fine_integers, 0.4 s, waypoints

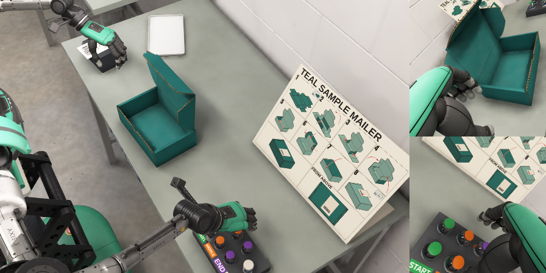R 459 -448 927, 1 1 -100, 100 0 1, 95, tips 15 -9 124, 21 102 126, 4 102 125, -12 102 122, -27 99 105. L 420 199 990, 0 -23 -97, -70 70 -16, 52, tips 15 -13 125, 21 -80 126, 4 -80 126, -12 -81 122, -27 -83 109. Base. Camera 166 -848 1947, 30 53 -79, 86 -51 -1
45947,-44768,92683,22191,22219,186,9539,1456,-858,12408,2084,10173,12555,435,10190,12515,-1241,10236,12201,-2731,9865,10527,41967,19881,98985,11466,-28113,3279,5212,1501,-1297,12494,2105,-8015,12557,382,-8002,12551,-1225,-8078,12159,-2746,-8307,10927,0,0,0

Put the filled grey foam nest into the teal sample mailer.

45994,-44776,91472,22206,22216,183,9477,1458,-868,12464,2080,10170,12562,439,10209,12513,-1238,10254,12197,-2808,10124,10406,41945,19780,98936,11341,-28156,3228,5242,1522,-1270,12488,2103,-8134,12555,393,-8096,12546,-1220,-8043,12161,-2747,-8306,10929,6,0,0
